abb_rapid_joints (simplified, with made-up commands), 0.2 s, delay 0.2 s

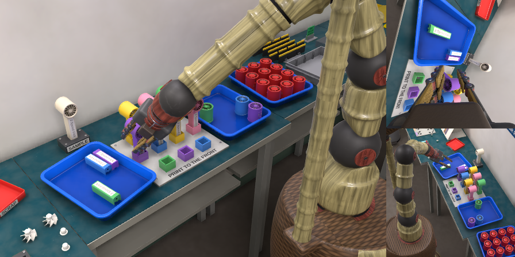R joints -71 1 16 114 -61 38 -13, 352 481 954, 64 19 -75, 54 58 61, 35. Torso joints 46. Base. Camera -565 781 1660, 72 -38 -58, -47 -88 -1
MoveAbsJ [-71.2,1.0,16.0,114.0,-60.5,38.5,-13.4], v10, fine, tool0;
g_MoveTo 35.1;
Set_torso [46.2];
Set_base [0.0,0.0,0.0];

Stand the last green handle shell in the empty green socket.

MoveAbsJ [-71.5,12.3,7.7,106.8,-39.5,39.5,-71.3], v300, fine, tool0;
Set_base [0.1,0.0,0.0];
